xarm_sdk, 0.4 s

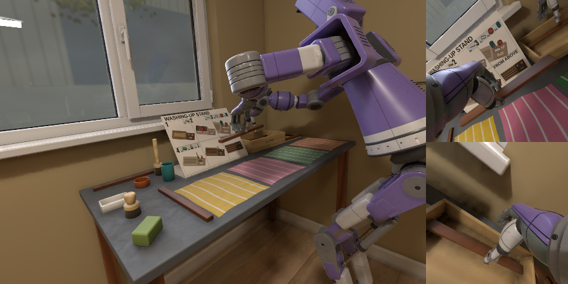R 665 -115 100, 2 0 -100, 100 -6 2, 88, tips 15 -5 125, 21 98 125, 4 99 125, -12 99 122. L 420 226 172, 0 0 -100, -100 1 0, 20, tips 15 -28 125, 21 -62 125, 5 -63 125, -12 -60 121. Base. Camera -212 933 329, 75 -62 -21, -65 -76 -8
right.set_servo_cartesian([664.9, -115.2, 99.8, 178.6, 0.0, 86.8])
right.set_gripper_position(782)
right.move_thumb(14.8, -4.9, 124.6)
right.move_index(21.4, 98.2, 125.4)
right.move_middle(3.8, 98.5, 125.4)
right.move_ring(-12.4, 98.7, 121.7)
left.set_servo_cartesian([420.3, 226.1, 171.9, 180.0, 0.1, -90.3])
left.set_gripper_position(173)
left.move_thumb(15.2, -28.1, 124.6)
left.move_index(21.0, -62.4, 125.0)
left.move_middle(4.7, -62.8, 125.4)
left.move_ring(-12.4, -60.4, 121.5)
base.move(0.0, 0.0, 0.0)

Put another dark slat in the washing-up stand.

right.set_servo_cartesian([668.2, -115.0, 100.7, 179.8, 0.4, 86.9])
right.set_gripper_position(779)
right.move_thumb(14.9, -4.4, 124.6)
right.move_index(21.4, 97.6, 125.4)
right.move_middle(3.9, 98.0, 125.2)
right.move_ring(-12.3, 98.5, 121.5)
left.set_servo_cartesian([420.3, 226.1, 172.1, 180.0, 0.0, -90.3])
left.set_gripper_position(40)
left.move_thumb(15.7, -41.0, 121.4)
left.move_index(20.6, -54.6, 122.6)
left.move_middle(3.9, -58.7, 123.5)
left.move_ring(-12.2, -59.1, 120.8)
base.move(0.0, 0.2, 0.0)
